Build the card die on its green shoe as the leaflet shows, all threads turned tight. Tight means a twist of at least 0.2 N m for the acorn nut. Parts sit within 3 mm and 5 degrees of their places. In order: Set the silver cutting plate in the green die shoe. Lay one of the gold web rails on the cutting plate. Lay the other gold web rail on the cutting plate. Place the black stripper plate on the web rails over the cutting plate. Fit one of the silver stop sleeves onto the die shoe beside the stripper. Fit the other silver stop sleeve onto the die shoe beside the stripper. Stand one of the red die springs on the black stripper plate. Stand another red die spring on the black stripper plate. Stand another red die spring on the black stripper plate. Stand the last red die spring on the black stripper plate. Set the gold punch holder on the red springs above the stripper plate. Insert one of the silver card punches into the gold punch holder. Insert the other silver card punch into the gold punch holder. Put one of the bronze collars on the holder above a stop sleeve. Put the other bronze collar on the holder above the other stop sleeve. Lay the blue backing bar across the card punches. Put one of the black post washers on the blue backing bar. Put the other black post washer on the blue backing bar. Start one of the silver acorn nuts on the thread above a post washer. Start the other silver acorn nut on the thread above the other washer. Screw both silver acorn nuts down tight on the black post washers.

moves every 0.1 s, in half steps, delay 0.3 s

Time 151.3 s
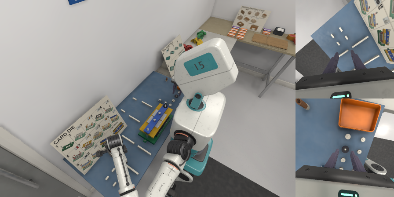C549 R568748478500600499586500449048e641680491 L465730323500600500451500587051e496677257

R501516503500498500500
R503530504
R502532501
R500524500
R500512500
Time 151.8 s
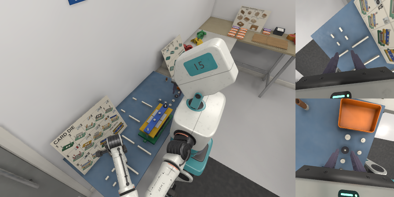C549 R568749479500600500586500450048e642680491 L465730323500600500451500587051e496677257

hold
R500500500
hold
R500500500500500500460
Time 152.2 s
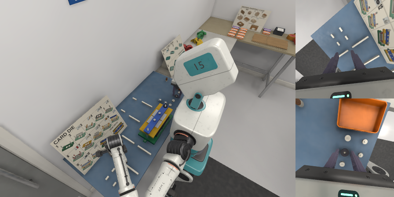C549 R568755479500600500586500450048e642680491 L465730323500600500451500587051e496677257

R500500500500500500460
R500500500500500500460
R500500500500500500462
R500496500
R500478500
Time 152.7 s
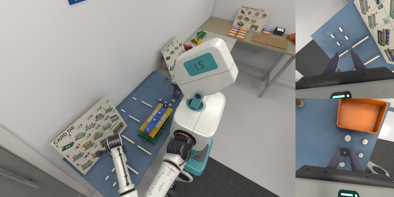C549 R568755479500600500586500450035e642680491 L465730323500600500451500587051e496677257

R496456496
R484440474
R469430451
R456434431
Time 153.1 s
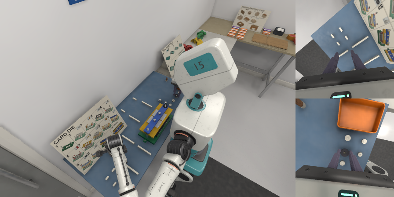C549 R568751479500600500586500450035e642680490 L465730323500600500451500587051e496677257

R448444416e396440538
R443450412
R443450412
R442452409
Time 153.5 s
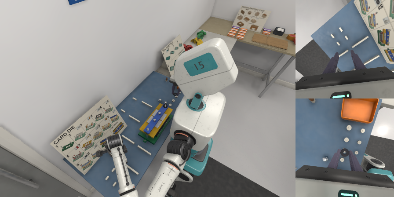C549 R560737467500600500586500450035e632675496 L465730323500600500451500587051e496677257

R442452409
R441454408e381428470
R439458407e384432456
R436474404e383444444
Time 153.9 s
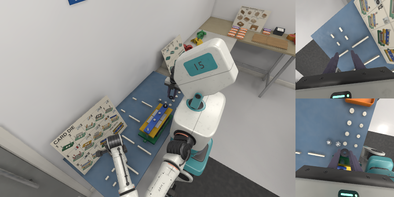C549 R548726448501600501586500450035e605659500 L465730323500600499451500587051e496677257

R435490401497502501500
R434498398
R434500398
R433502400e408484416
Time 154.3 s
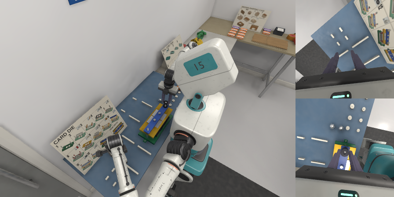C549 R537719430501600501586500450035e578644491 L465730323500600499451500587051e496677257

R433502400e419488411
R432500399
R433500400
R435502405
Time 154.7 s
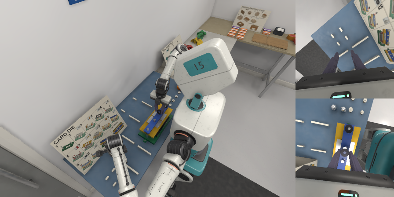C549 R521719405501600501586499449035e555639474 L465730323500600499451500587051e496677257

R442504415
R456512440
R472520466
R485516486
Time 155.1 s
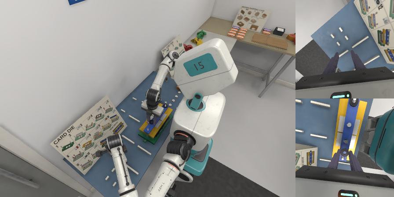C549 R508719384502600501586499449035e540639453 L465730323500600500451500587051e496677257

hold
hold
hold
R499508502
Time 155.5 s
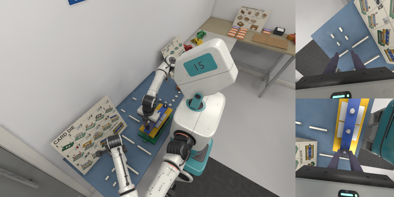C549 R503722377501600500586499449035e535642444 L465730323500600500451500587051e496677257

R498514504
R499516502
R500514500
R500514500
R500516500
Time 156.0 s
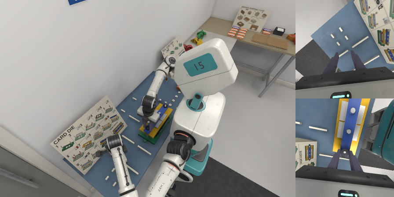C549 R503724378500600500586499449035e534643445 L465730323500600500451500587051e496677257

R500514500
R500510500
hold
hold
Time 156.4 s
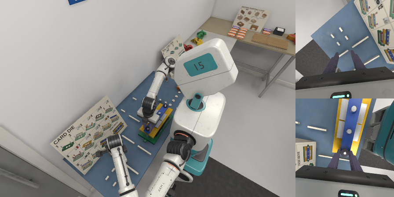C549 R503726377500600500586499449035e534644445 L465730323500600500451500587051e496677257

R500502500500500500510
R500502500500500500509
hold
R497502501
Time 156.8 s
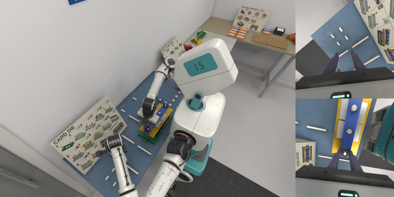C549 R503728377500600500586500449035e533645445 L465730323500600500451500587051e496677257

R497498501
R500478504500498500500
R503456513500494500500
R514456547500476500500e526478546
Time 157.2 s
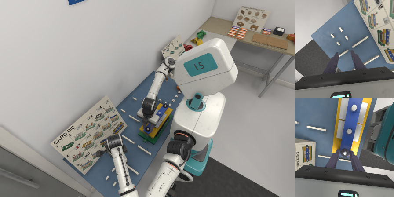C549 R503728378500600500586500449044e533645444 L465730323500600500451500587051e496677257

R527468585500458500500
R533484610500448500500
R535496618500444500500
R535500618500442500500
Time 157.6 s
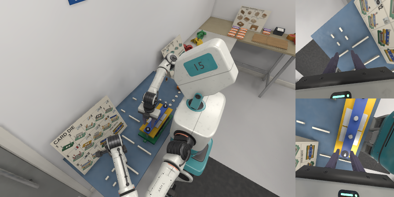C549 R505720385500600500592500461044e536642449 L465730323500600500451500587051e496677257

R535504618501440498500
R535510618503440499500e577534587
R535518618503442499500e587536581
R534532615501444498500e588544570
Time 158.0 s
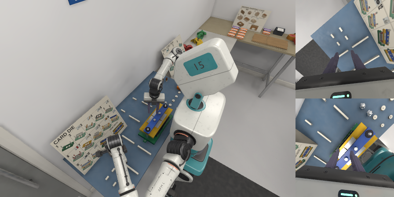C549 R513719410499600499600501502044e549645473 L465730323500600500451500587051e496677257

R534544613503446499500
R533556605503448499500
R531564600503450499500
R527566594503452499500
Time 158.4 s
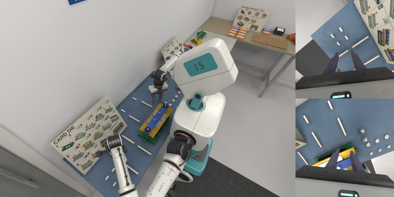C549 R521724436499600499590501544044e568654491 L465730323500600500451500587051e496677257

R525562584502458501500
R520548563500468500500
R513530542501478498500
R505514521503490499500
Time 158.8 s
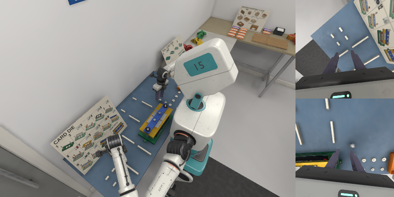C549 R527738457500600499567501574044e587666500 L465730323500600500451500587051e496677257

hold
R500500500
hold
R500502500
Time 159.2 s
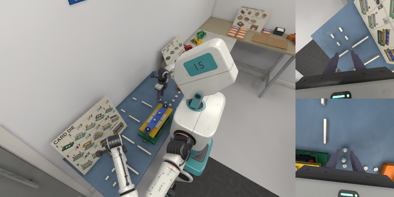C549 R530744465500600500557500582044e595671502 L465730323500600500451500587051e496677257

R501516498500506500500e498496499
R503532499500510500500e500504500
R502542501
R500546500500502500500
R500538500
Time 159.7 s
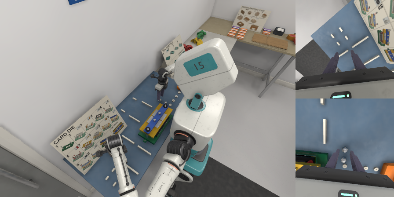C549 R530745465500600500559500581044e595671502 L465730323500600500451500587051e496677257

R501528498
R500514500
hold
hold
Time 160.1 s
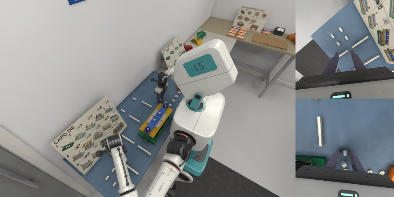C549 R530754465500600500561500579044e594674502 L465730323500600500451500587051e496677257

hold
R500498500500500500460
R500500500500500500460
R500500500500500500460
hold
R500500500500500500473
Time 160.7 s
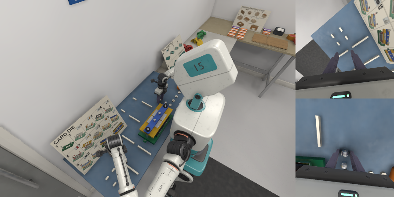C549 R530756465500600500561500579044e594675502 L465730323500600500451500587051e496677257

hold
R500488500
R498466499
R496440489500496500500
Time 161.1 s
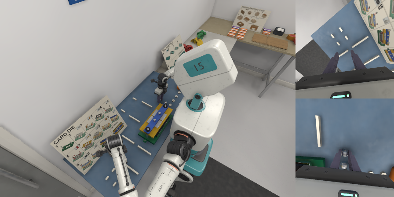C549 R530756465500600500561500579026e594675502 L465730323500600500451500587051e496677257

R494418472500490500500
R485404454500482500500e464456491
R481404439501476498500e448450488
R477418424501472498500e434452481
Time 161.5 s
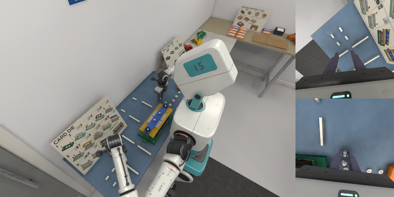C549 R530749464500600500560500580026e594672502 L465730323500600500451500587051e496678257

R472440408498466499500e422460473
R468456397498460499500e410464462
R467466392498458499500e403470452
R466472389499458502500e407474445
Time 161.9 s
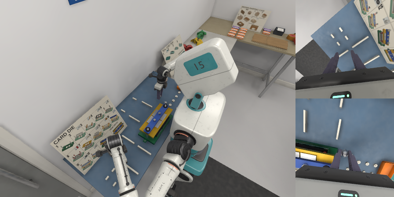C549 R526731453500600501548500588026e583662499 L465730323500600500451500587051e496677257

R466476389499458502500e409476435
R466480389497458501500e415482429
R466488389497458501500e420488422
R466496387499456502500
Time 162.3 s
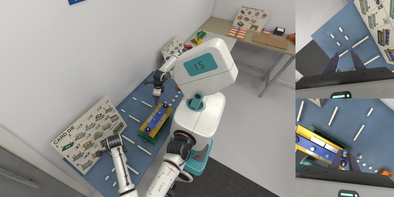C549 R519722431501600500520499598026e562655488 L465730323500600500451500587051e496677257

R465498387499456502500
R466500389500458500500
R467502395499460502500
R475508416497468501500
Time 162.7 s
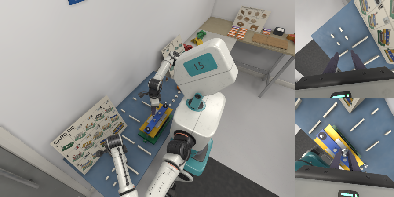C549 R512718406500600500487500599026e543652471 L465730323500600499451500587051e496677257

R484518447497480501500
R490518475499490502500
R495510491499496502500
R498502499
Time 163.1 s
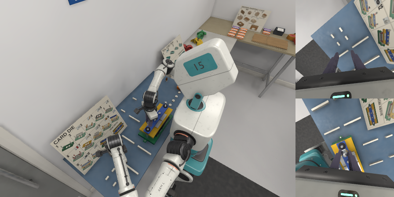C549 R504719381501600501455500589026e531654450 L465730323500600500451500587051e496677257

hold
hold
R500504500
R498508499
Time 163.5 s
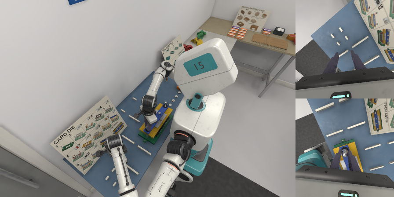C549 R503721377500600500451500587026e530655447 L465730323500600500451500587051e496677257

R500512500
R500512500
R500510500
R500508500500504500500
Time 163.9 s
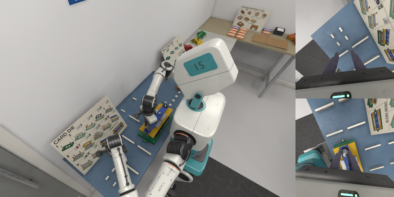C549 R503722377500600500451500587026e530656447 L465730323500600500451500587051e496677257

R498506499500522500500e503492499
R497502501500546500500
R497502501500576500500
R497502501500598500500
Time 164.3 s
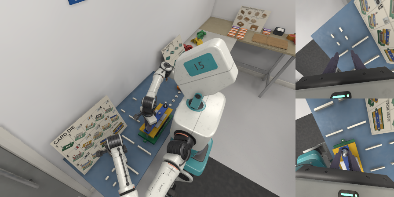C549 R503725377500600500452500588026e530657447 L465730323500600500451500587051e496677257

R497502501500606500500
R497502501500608500500e509472495
R497502501500608500500
R497502501500608500500
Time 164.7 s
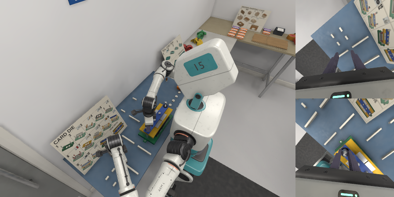C549 R503725377500600500502500600026e531653447 L465730323500600500451500587051e496677257

R497502501500608500500
R497502501500608500500
R497502501500608500500e512468488
R497502501500610500500
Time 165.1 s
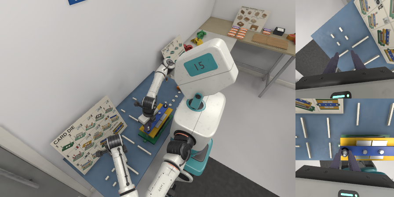C549 R503725377500600500573500568026e532648446 L465730323500600500451500587051e496677257

R497502501500610500500
R497502501500608500500
R497502501500608500500
R497502501500608500500e516464477
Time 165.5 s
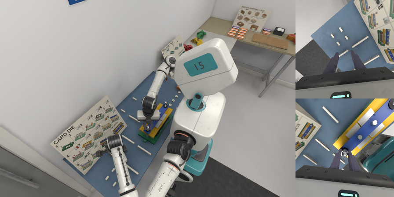C549 R503725377500600500600500493026e535641444 L465730323500600500451500587051e496677257

R497502501500608500500
R497502501500608500500
R497500501500608500500
R497500501500608500500e511484483
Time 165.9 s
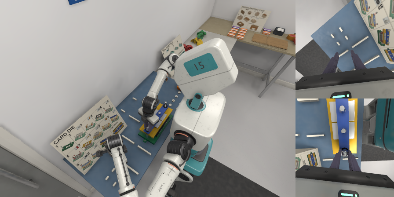C549 R503725377500600500564500423026e538635440 L465730323500600500451500587051e496677257

R497500501500608500500e502500496
R497500501500608500500e497504501
R497500501500608500500e500496496
R497500501500608500500e500496496
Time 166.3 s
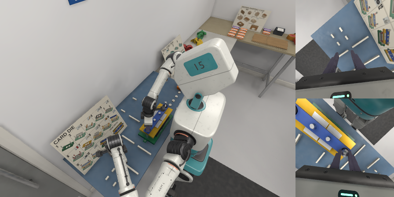C549 R503725377500600500489500401026e541629435 L465730323500600500451500587051e496677257

R497500501500610500500e501500498
R497500501500606500500e502500496
R497500501500586500500e499502502
R497500501500560500500
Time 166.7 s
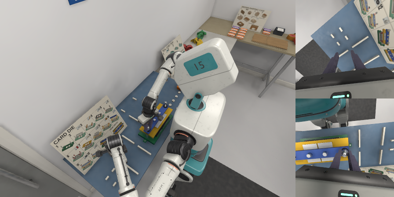C549 R503725377500600500427500432026e541629435 L465730323500600500451500587051e496677257

R497500501500532500500
R497500501500512500500
hold
hold
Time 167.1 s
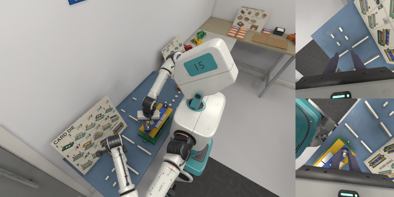C549 R503725377500600500400500499026e542628435 L465730323500600500451500587051e496677257

R497502501500500500517
hold
hold
hold
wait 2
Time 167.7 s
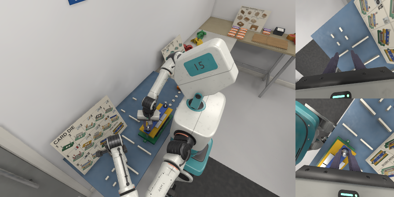C549 R503725377500600500400500505026e542628434 L465730323500600500451500587051e496677257

R500486500500498500500
R502466501500496500500
R506452514500480500500
R516452535500454500500
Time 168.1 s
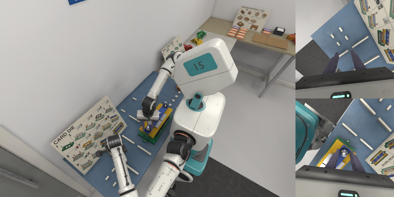C549 R503725377500600500400500505043e542628434 L465730323500600500451500587051e496677257

R524464550498432499500
R528484556501422498500
R529500559501418498500
R528506561501416498500
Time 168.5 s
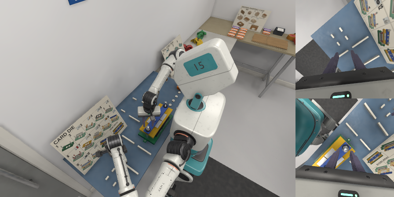C549 R505716381500600500401500487043e545626440 L465730323500600500451500587051e496677257

R528506561500416500500
R528506561500416500500
R528506561500416500500
R528506561503418499500
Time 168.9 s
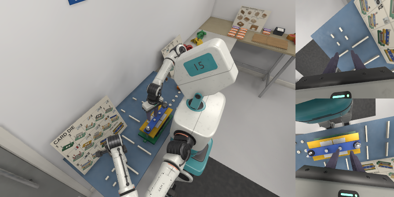C549 R511715394500600500426500432043e548630456 L465730323500600500451500587051e496677257

R529506559503418499500
R529506559500416500500
R528506561500416500500
R528506561501416498500
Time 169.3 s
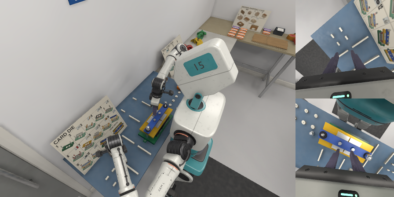C549 R517716407500600500481500402043e554637472 L465730323500600500451500587051e496677257

R529506559501416498500
R529506559500416500500e550532543
R528506561500416500500
R528506561503416499500
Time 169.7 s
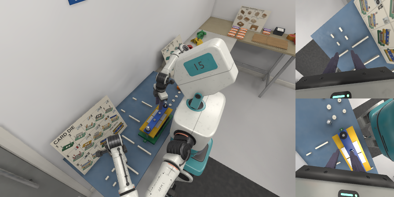C549 R523717420500600500543500410043e562646484 L465730323500600500451500587051e496677257

R529514559503416499500
R529528559500416500500
R528544561500416500500e565546527
R528558561501416498500e564546523
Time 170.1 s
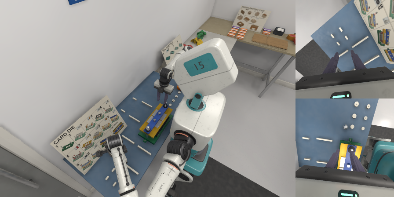C549 R529719432500600500584500446043e574654494 L465730323500600500451500587051e496677257

R525568557501418498500e564550520
R524578554502424501500e564550514
R523572545502436501500e555536507
R516552530500454500500
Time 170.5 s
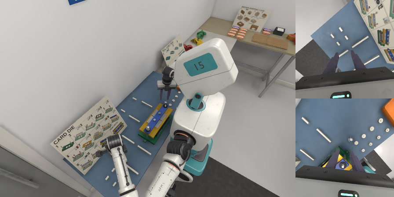C549 R536728447500600500599500515043e589665500 L465730323500600500451500587051e496677257

R507528517500474500500
hold
R499502502502498501500
hold
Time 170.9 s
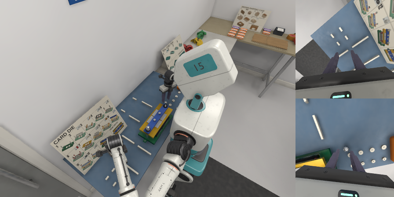C549 R541743456500600499581501558043e601673502 L465730323500600500451500587051e496678257

hold
R503504499501512498500
R503510499501524498500
R503516499498532499500
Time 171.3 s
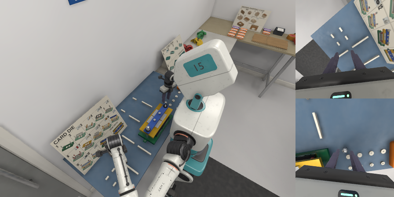C549 R541744457499600500578501562043e602674502 L465730323500600500451500587051e496678257

R503522499498532499500
R503532499500520500500
R503542499
R500540500500502500500
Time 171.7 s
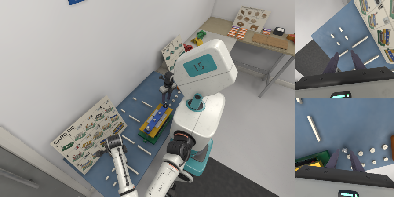C549 R541746457500600500587500549043e601675502 L465730323500600500451500587051e496678257

R500528500
R500514500
hold
hold
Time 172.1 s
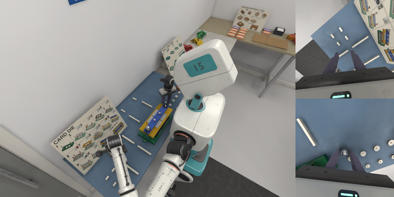C549 R542754457500600500591500541043e601678503 L465730323500600500451500587051e496678257

hold
R500500500500500500460
R500500500500500500460
R500500500500500500460
hold
R500500500500500500467
hold
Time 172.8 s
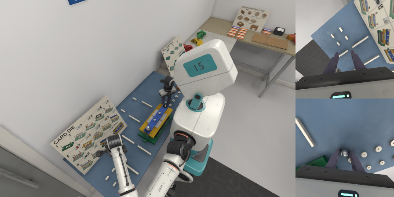C549 R542756457500600500591500541043e601679503 L465730323500600500451500587051e496678257

R500490500
R500470500
R498444495500490500500
R495420482500472500500
